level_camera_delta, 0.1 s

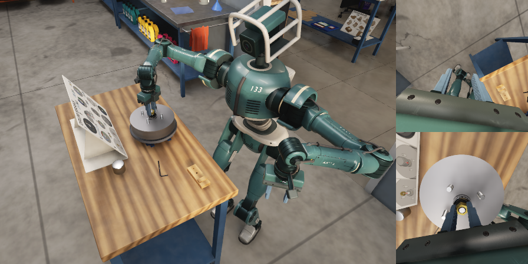R -218 804 1050, 0 100 1, 54 -1 84, 23. L 257 740 521, 0 100 1, -97 0 26, 46. Base. Camera 947, 0 67 75, 100 -1 0

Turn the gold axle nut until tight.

R501500500500558500477 L500500500 B500500500
